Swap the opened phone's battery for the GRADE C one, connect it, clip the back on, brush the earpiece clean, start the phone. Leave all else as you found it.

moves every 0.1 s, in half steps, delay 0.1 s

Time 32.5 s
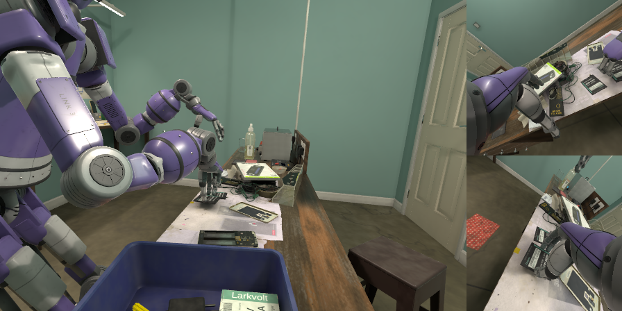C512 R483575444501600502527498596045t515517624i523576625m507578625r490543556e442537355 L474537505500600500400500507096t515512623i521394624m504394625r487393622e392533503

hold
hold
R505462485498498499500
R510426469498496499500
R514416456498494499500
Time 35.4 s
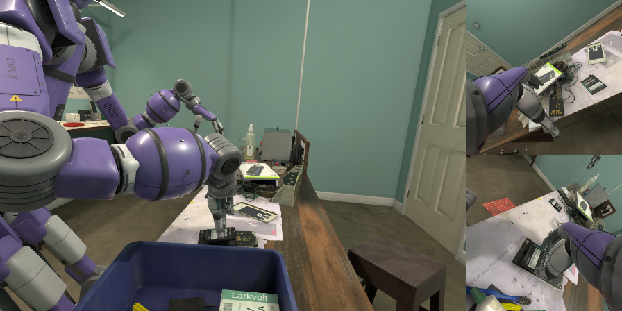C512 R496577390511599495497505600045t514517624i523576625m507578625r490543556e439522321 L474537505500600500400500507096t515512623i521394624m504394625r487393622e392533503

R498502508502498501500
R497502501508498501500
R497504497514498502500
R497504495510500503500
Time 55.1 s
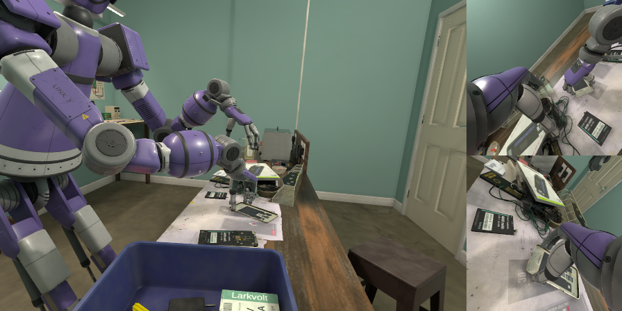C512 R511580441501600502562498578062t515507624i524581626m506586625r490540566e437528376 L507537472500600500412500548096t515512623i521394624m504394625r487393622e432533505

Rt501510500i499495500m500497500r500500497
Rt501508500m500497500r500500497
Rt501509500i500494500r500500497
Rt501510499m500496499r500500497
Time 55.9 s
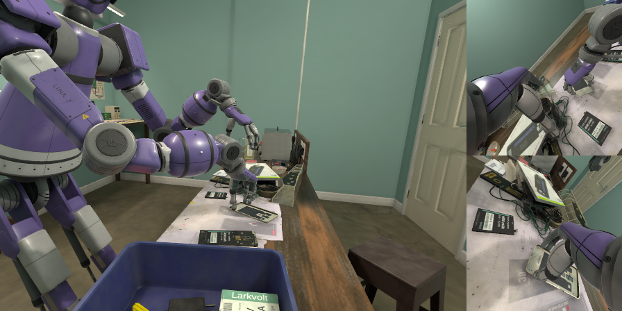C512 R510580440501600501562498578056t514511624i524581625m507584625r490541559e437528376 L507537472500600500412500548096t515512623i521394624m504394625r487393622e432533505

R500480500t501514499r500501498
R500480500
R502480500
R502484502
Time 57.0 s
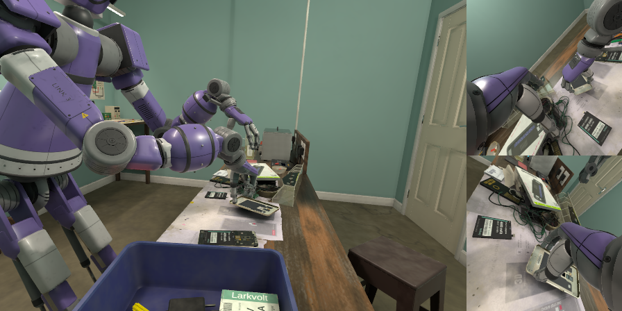C512 R510574440501600502562498578056t514511624i524581625m507584625r490542556e438527375 L507537472500600500412500548096t515512623i521394624m504394625r487394622e432533505

Lr502560452
Lr504536447
Lr502508469
Lr500501490
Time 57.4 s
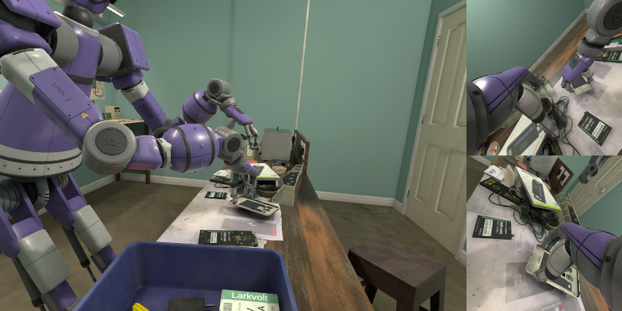C512 R510574440501600502562498578056t514511624i524581625m507584625r490542556e438527375 L507537472500600500412500548096t515512623i523394624m506394625r490460579e432533505

Lr500500496
R496484500 L500498496494502499500t500496501i501505501m500504500
R488444501 L498492486482504498500t500495501m500505500
R482410498502500500500 L497486478471506498500t500496501m500505500
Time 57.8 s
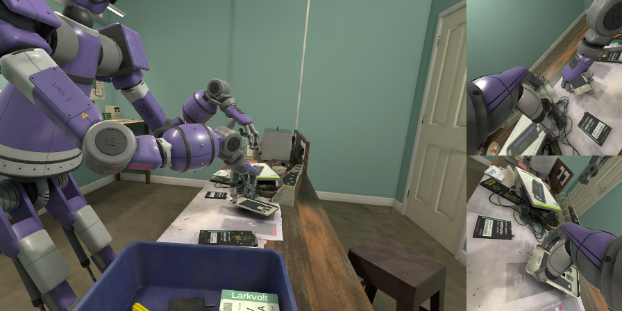C512 R510573440501600502562498578056t514511624i524581625m507584625r490542556e438527374 L507536471500600499413501549096t515512623i523396625m506394625r490460567e432533505

R477396493508502501500 L497484474468508498500t500495501i500502500m500501500
R476404483516502500500 L499484474466508498500t500499500i499500500m500501500
R480424468526502501500e489500441 L499484476466506498500
R483442460534504502500e481500426 L499484474468506498500i500499500
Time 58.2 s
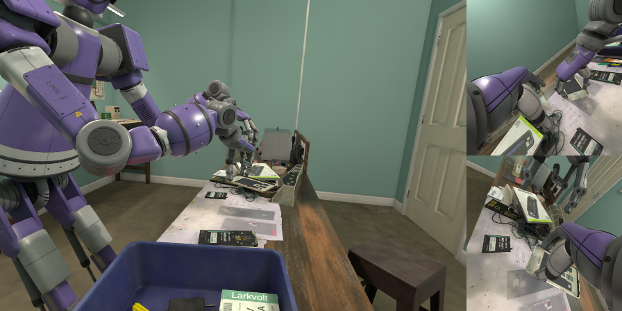C512 R506553439502600508563493577056t514511624i524581625m507584625r490542556e438527368 L506533465501597476415514552091t515506625i524400625m506399625r490460566e430536502

R486454455536504501500 L499486474468506498500
R486462455538504501500 L499486474466508498500
R489466457536504501500 L499486474468508498500
R488466455536504499500 L499486474468506498500
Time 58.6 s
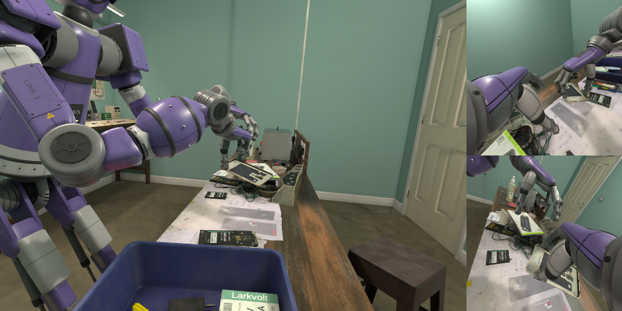C512 R502542431502594533565473571056t514511624i524581625m507584625r490542556e431529355 L506529459501588453418528551093t515507624i524399625m506399625r490460566e429538497

R488466455536504499500 L499486474468506498500e494512465
R488466455538506501500 L497488474468508498500e495512462
R489466457538506501500 L499486474468508498500e494510470
R487468457538504499500 L499488472466508498500e490508485
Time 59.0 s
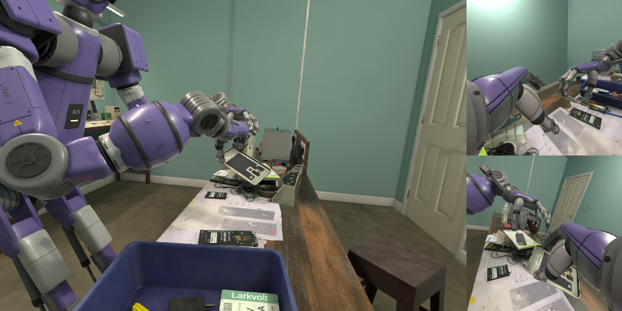C512 R500534423504582557567455559056t514511624i524581625m507584625r490542556e422532348 L505526453499575433421540547093t515507624i524399625m506399625r490460566e427541490

R489466457536504499500 L499488472466506498500e487506496
R489468459536504499500 L499488472466506498500e488504498
R487468457538504499500 L499488472468508498500e490504497
R489470459536504501500 L499488472468508498500e491504495
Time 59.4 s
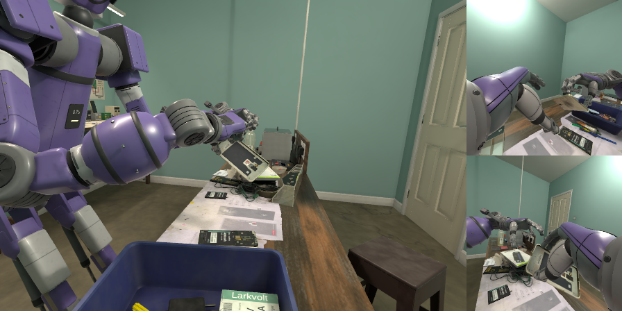C512 R497526415507563577569441542056t514511624i524581625m507584625r490542556e413536345 L505522446496556417424552539093t515507624i524399625m506399625r490460566e425542488

R489468459536504501500 L499488472466506498500e491504491
R489468461536504499500 L500488472468506498500e493504489
R487468459538506499500 L500490472468506498500e496504486
R487470461538506499500 L498490470468508498500e498504484
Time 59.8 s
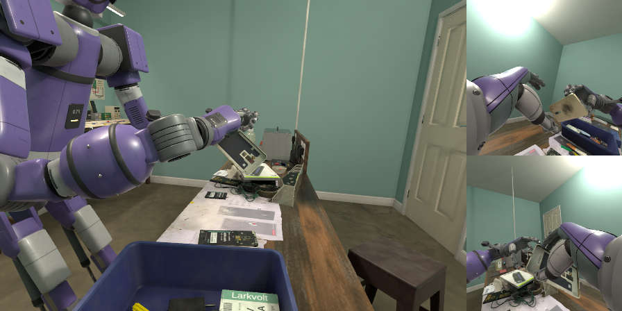C512 R495518406510540591570432523056t514511624i524581625m507584625r490542556e405539348 L505519439492534406427562529093t515507624i524399625m506399625r490460566e424543486

R487468461538504499500 L498488470466508498500e500504482
R490470467536504499500 L500488466468506498500e501504478
R491470477536504499500 L497490456471506498500e499504474
R494474497530504500500 L493492446476504499500e499502476
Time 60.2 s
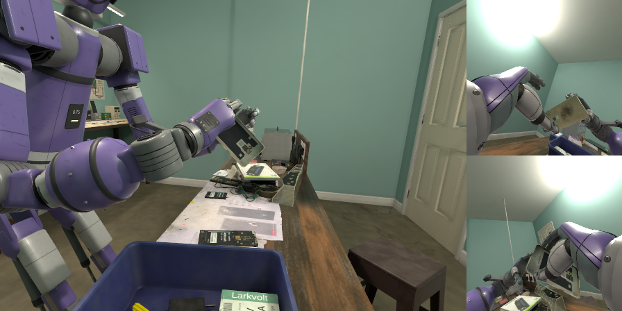C512 R492510398514514598570429500056t514511624i524581625m507584625r490542556e400543354 L504515433487511401429569517093t515507624i524399625m506399625r490460566e424544482

R502484530518502500500e497506525 L493496442486502500500e497500492
R506494548e503500506 L492500449e499500504
R504500532 L495500472e499500506
hold
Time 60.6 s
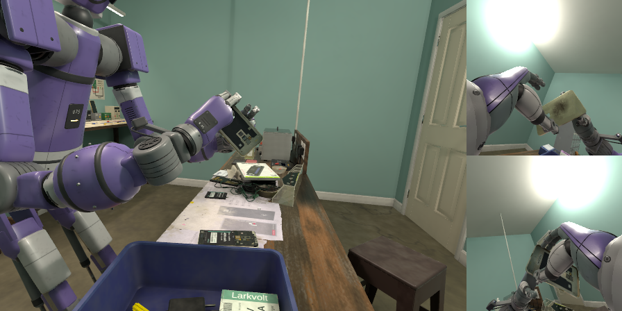C512 R492506402516500599570429489056t514511624i524581625m507584625r490542556e399544359 L503514421485499401430571511093t515507624i524399625m506399625r490460566e423544480

L500500500
R500500500
L499502492
L496504468498498498500e498502500
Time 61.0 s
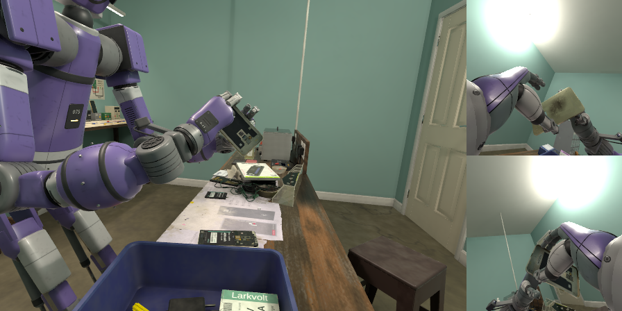C512 R493506404516500599570429489056t514511624i524581625m507584625r490542556e399544359 L502514420485500401430571511093t515507624i524399625m506399625r490460566e423544480

L494504452496496499500e499500504
L494502454e500500504
L496500464e502498504
L496500470e504498503
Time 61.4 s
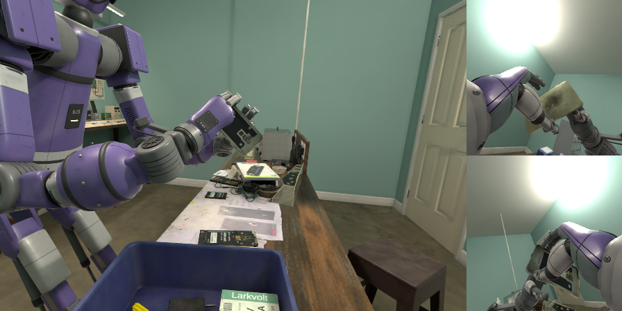C512 R493506404516500599570429489056t514511624i524581625m507584625r490542556e399544359 L501514411486498401430571508093t515507624i524399625m506399625r490460566e423544480

L497500478e502498502
L499502488
hold
hold
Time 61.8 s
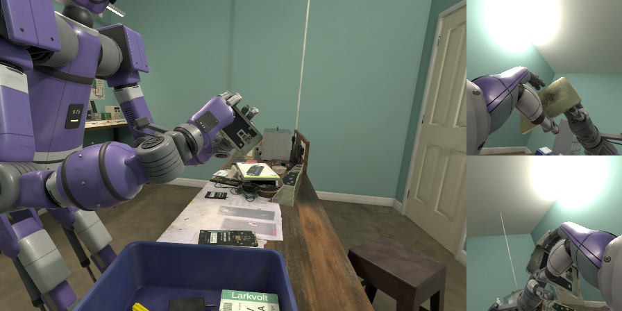C512 R493506404516500599570429489056t514511624i524581625m507584625r490542556e399544359 L501514407486498401430571508093t515507624i524399625m506399625r490460566e424544481

hold
Lt500494500i500505500m500505500
hold
Lt500494500i500505500m500505500
Lt500494500i500505500m500505500
Lt500494500i500505500m501505500
Lt500494500i500505500m501505500
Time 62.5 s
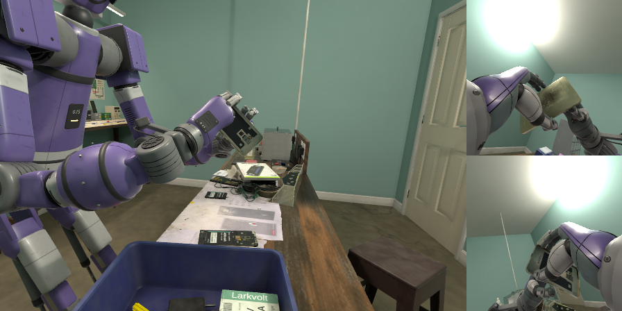C512 R493506404516500599570429489056t514511624i524581625m507584625r490542556e399544359 L501514407486498401430571508079t515499624i524406625m506405625r490460566e424544481

Lt500494500i500505500m500505500
Lt500499500i500501500m500505500
Lt500495500i500502500m500502500r500500499
Lt500490501i500504501m500503500r500500497
hold
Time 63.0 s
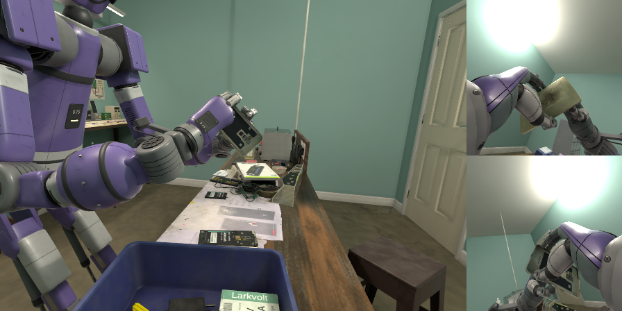C512 R493506404516500599570429489056t514511624i524581625m507584625r490542556e399544359 L501514407487498401430571508072t515496624i524409625m506409625r490460566e424544481

Lt500489500i500505500m500504499r500500497
Lm500505500r500500497
hold
Lr500500497
Rt502513499m500495499r500501500
Rt502506500i500498500m500499500r500499503 Lr500499497
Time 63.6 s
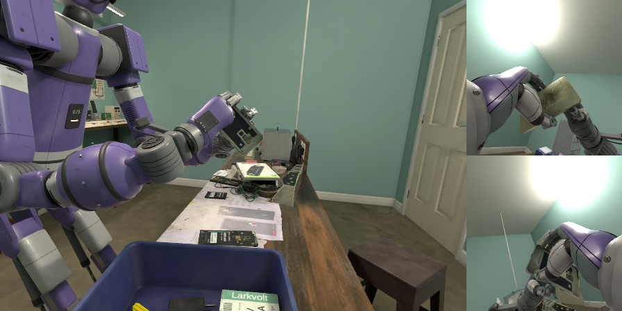C512 R493506404516500599570429489056t514511624i524581625m507584625r490542556e399544359 L501514407486498401430571508070t515495624i524410625m507409625r490460560e424544481

Rt501497500i500506500m500504500r500499505
Rt501492500i500509500m500506500r500497507
Rt501490500i500510500m500507500r500498507 Lr500499498
Rt501493500i500505500m500504500r500499505
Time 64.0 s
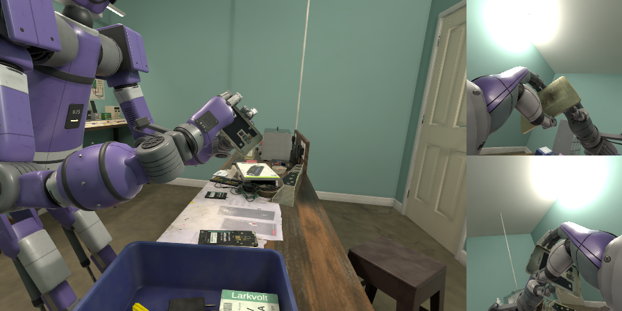C512 R493506404516500599570429489066t515507625i524587626m507588625r490540562e399544359 L501514407486498401430571508070t515495624i524410625m507409626r490459558e424544481

Rt500498500m500501500
Lr500499499
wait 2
R495500458498500500500 L505502538506500497500
R488502419494500503500 L509504571513502494500
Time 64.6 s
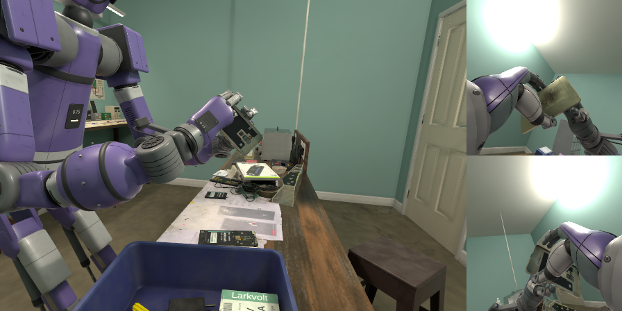C512 R493506404516500599570429489072t515503625i524591626m507590625r490540566e399544359 L501514407486498401430571508070t515495624i524410625m507409626r490457556e424544481

R488508417485504506500 L509508571523506491500
R492514435473506509500 L507510554529508488500
R496518450467508512500 L506510546533508488500
R497518458468508514500 L503512542533508488500e524468564
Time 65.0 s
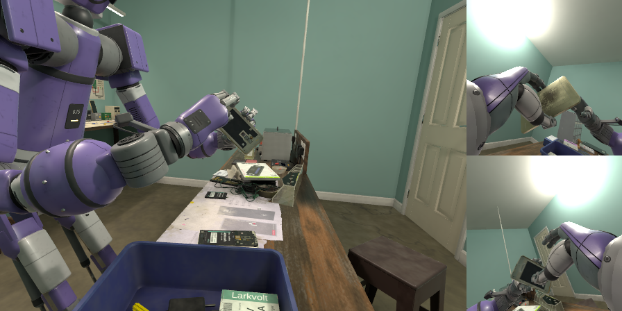C512 R490508388518511598572431495072t515503625i524591626m507590625r490540566e395541347 L502517421484514402435573521070t515495624i524410625m507409626r490457556e427540493

R496518464468508514500 L503512540533508488500e524466560
R496518464467506512500 L503512540533508488500e523464552
R496520464467508512500e484454434 L505510542533506488500
R496520466467508512500 L505512540531508488500
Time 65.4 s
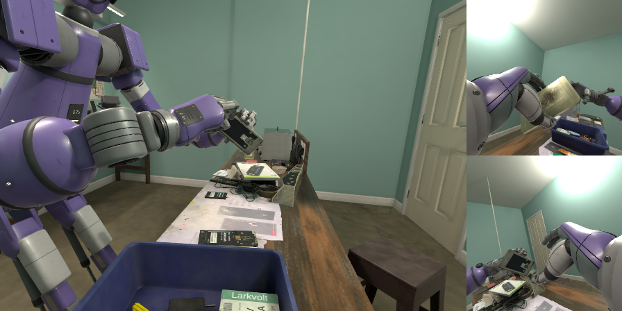C512 R490513379521536591579439506072t515503625i524591626m507590625r490540566e391534332 L503520430481538410444571542070t515495624i524410625m507409626r490457556e432533505

R496520466467508512500 L503512540531508488500
R498516464467508512500 L503510540533508488500t501490500i499505500r500499500
R498518464467508512500 L503512540535508488500
R498520468467506512500 L505512538533508490500
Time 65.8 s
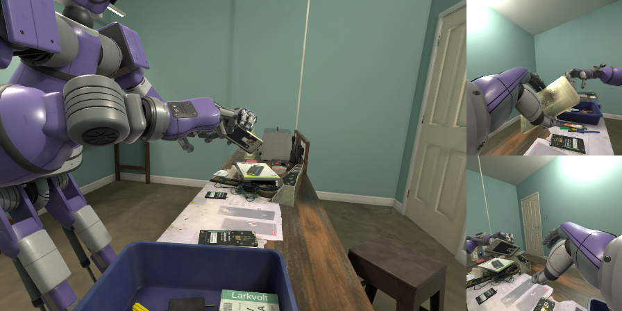C512 R489519371522559578585449515072t515503625i524591626m507590625r490540566e388523320 L504524439481560422453564561070t515495624i524410625m507409626r490457556e436526513

R498522468468506514500 L505514540533508490500
R498520466468508514500 L503514540533506488500
R496520466467508512500 L503512538533506488500
R496520466465508512500 L503512538533508488500
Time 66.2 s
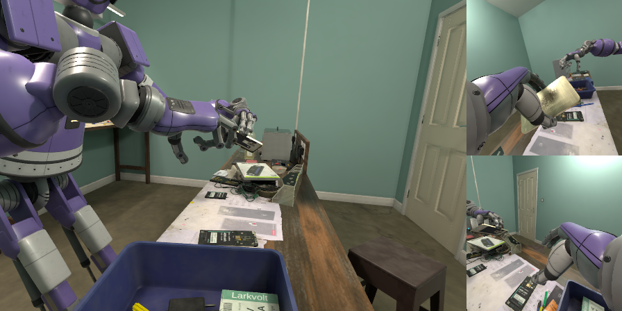C512 R488524364518578561590462521072t515503625i524591626m507590625r490540566e388513312 L505527448483578440461550577070t516495624i523410625m507409626r490456556e439519519

R498520468465508512500 L503514538533508488500
R500520468467508512500 L503514538533508488500
R498522466467508512500 L501514538533508488500
R498522466467506512500 L501514538533508488500
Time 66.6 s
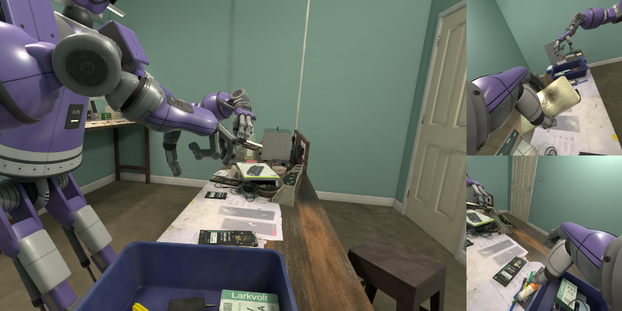C512 R488529356513591539594476523072t515503625i524591626m507590625r490540566e389506308 L506531457488592462470533589070t516495624i523410625m507409626r490456556e441513524

R498522468467506512500 L502516536533508488500
R498522468466508514500 L502514536533508488500
R498524468466508514500 L503516538533508488500
R498520470469508512500 L502514536531506488500
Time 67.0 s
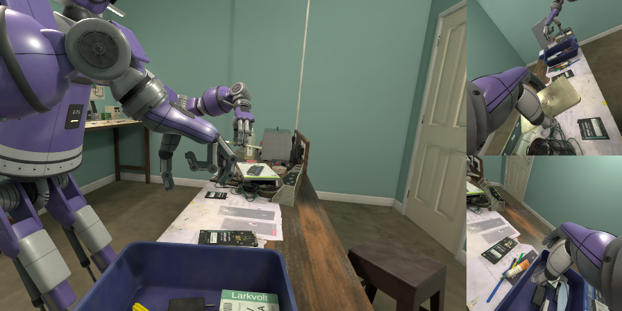C512 R487534348505599515597491522072t515503625i524591626m507590625r490540566e393503307 L506534466495599485477513597070t516495624i523410625m507409626r490456556e442508527

R500512482481504506500 L501508522519504494500
hold
hold
hold
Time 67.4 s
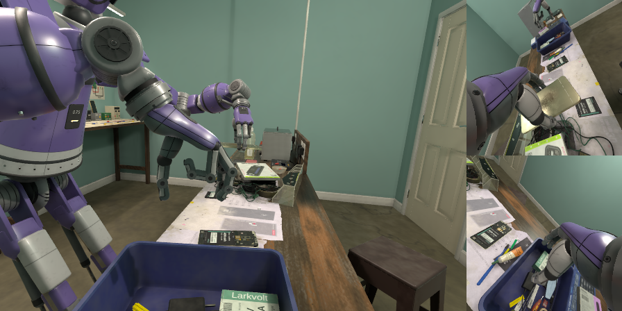C512 R486537343500600500598500519072t515503625i524591626m507590625r490540566e396503307 L507536471500600500481500598070t516495624i523410625m507409626r490456556e442505528

R500500500
L499502492
L499510460500502500500
L499518424500504500500
L498522405500504500500
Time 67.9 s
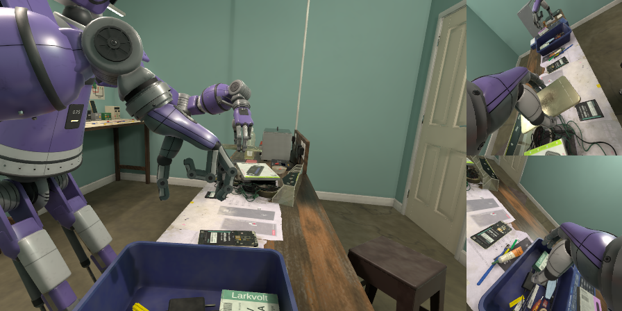C512 R486537343500600500598500519072t515503625i524591626m507590625r490540566e396503307 L507538466500600500482500598070t516495624i523410625m507409626r490456556e443506526

L498522404500504500500
L498522405498504498500
L498524404498504498500
L498522407500504500500e527516444
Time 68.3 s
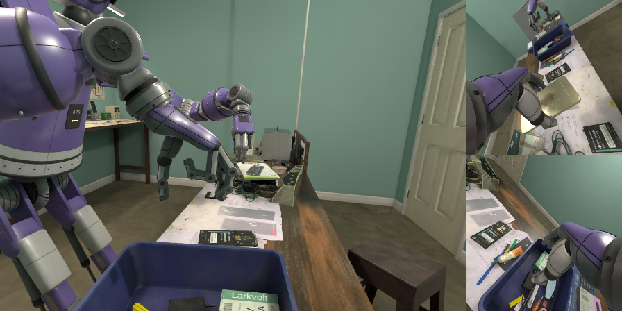C512 R486537343500600500598500519072t515503625i524591626m507590625r490540566e396503307 L506543445500600499485501599070t516495624i523410625m507409626r490456556e449512515

L498522404500506500500e529514440
L498522404
L496524404498504498500
R500500500 L498520405498504498500
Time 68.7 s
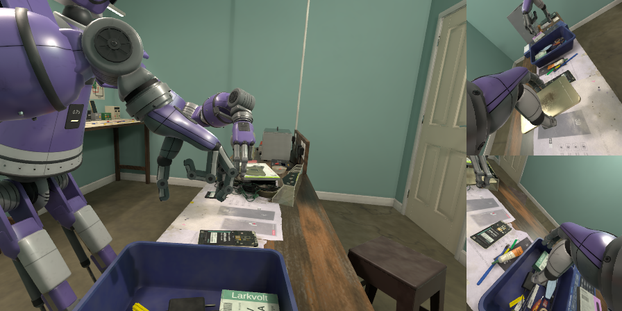C512 R486537343500600500598500519072t515503625i524591626m507590625r490540566e396503307 L506548425500600499488500599070t516495624i523410625m507409626r490456556e455516502

L498522405498504500500
L498526405500504500500
L498530407500504498500
L498542416498504498500
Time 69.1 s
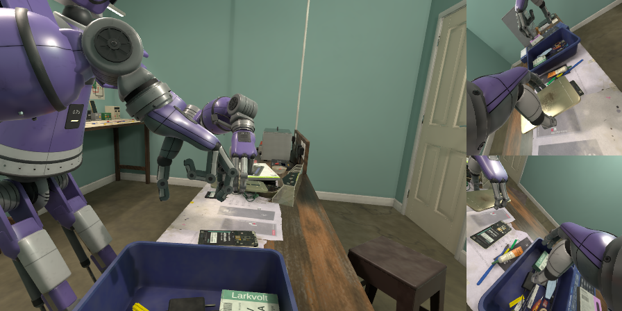C512 R486537343500600500598500519072t515503625i524591626m507590625r490540566e396503307 L505553405499600499491501600070t516495624i523410625m507409626r490456556e459518487

L497556424
L497566430t499490500i500506501m500505499
L499566440500502498500
L499544464
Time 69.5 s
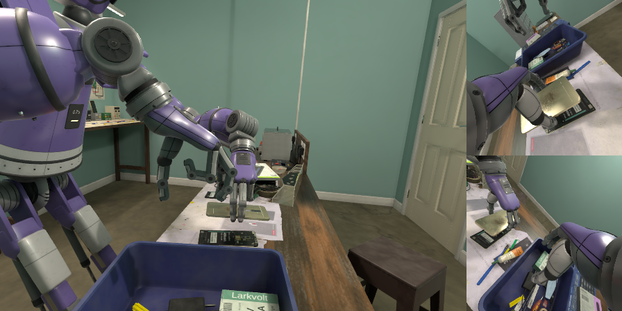C512 R486537343500600500598500519072t515503625i524591626m507590625r490540566e396503307 L505565388499600499493501600070t515495624i524410625m507409625r490456556e459520472

hold
hold
hold
hold
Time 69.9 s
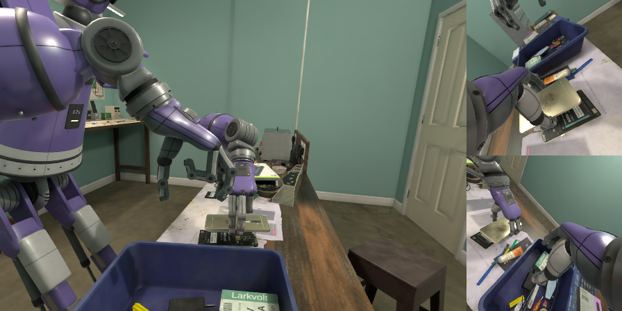C512 R486537343500600500598500519072t515503625i524591626m507590625r490540566e396503307 L505569385500600498494502600070t515495624i524410626m507409625r490456556e459521467

hold
L489520511498498500500
L480540521496498500500t501490500
L477548525496498500500
L480542521496498500500
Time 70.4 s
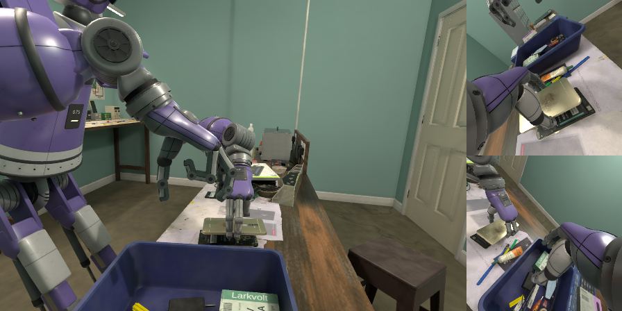C512 R486537343500600500598500519072t515503625i524591626m507590625r490540566e396503307 L503573388500600497493503600070t515495624i524410626m507409625r490456556e456524469

L488532514
L497520504
L500514502
L500510500
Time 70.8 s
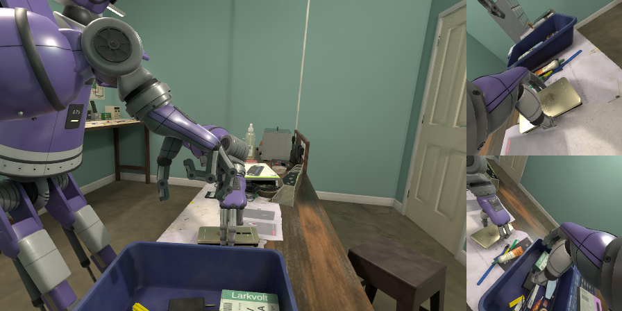C512 R486537343500600500598500519072t515503625i524591626m507590625r490540566e396503307 L500580391500600495492505600070t515495624i524410626m507409625r490456556e453527472

L500506500
hold
hold
Lt501495500i500502500m500502500
Lt499500500i500500501m500500501
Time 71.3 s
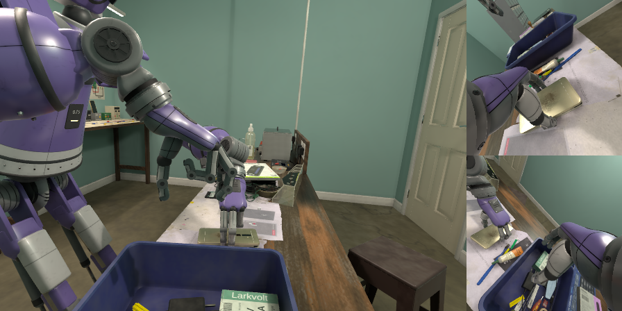C512 R486537343500600500598500519072t515503625i524591626m507590625r490540566e396503307 L500581390500600496492504600070t515495624i524410626m507410625r490456556e453527472

Lt500501500i500499500m500499500
Lt500502500i500499500m500498500
Lt500503500i500498499m500498499
Lt500504500i500497500m500497500
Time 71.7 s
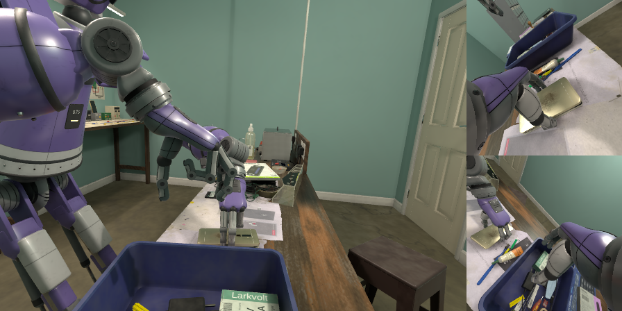C512 R486537343500600500598500519072t515503625i524591626m507590625r490540566e396503307 L500581390500600496492504600073t515496624i524408626m507408625r490456556e453527472

Lt500506500i500496500m500497500
Lt500507500i500498500m500498500
Lt500507500i500501500
Li500501500
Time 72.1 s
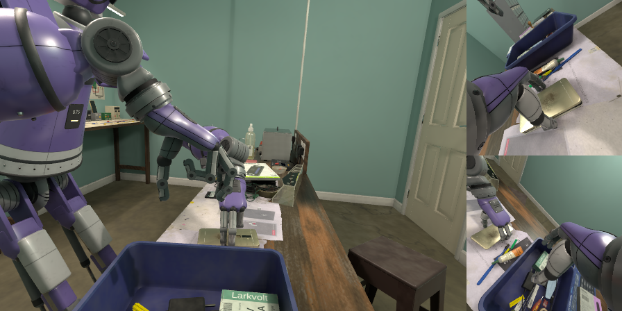C512 R486537343500600500598500519072t515503625i524591626m507590625r490540566e396503307 L500581390500600496492504600080t515500624i524405626m507405625r490456556e453527472

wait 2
L498494502
L498480502
L500462502t500500499r500501502
L502454500t500498500r500502506
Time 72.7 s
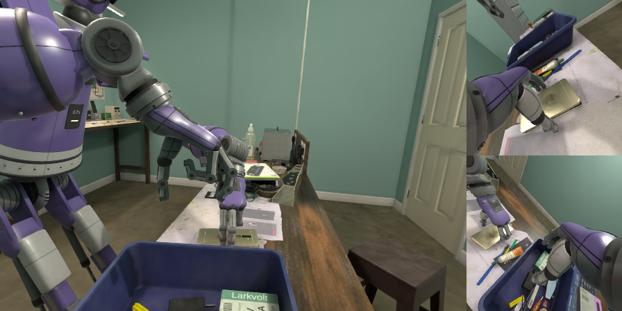C512 R486537343500600500598500519072t515503625i524591626m507590625r490540566e396503307 L500579391500600496492504600084t515504624i524405626m507405625r490456556e453527473

L500468500r500503506
Li500499500r500502507
hold
Lr500500503
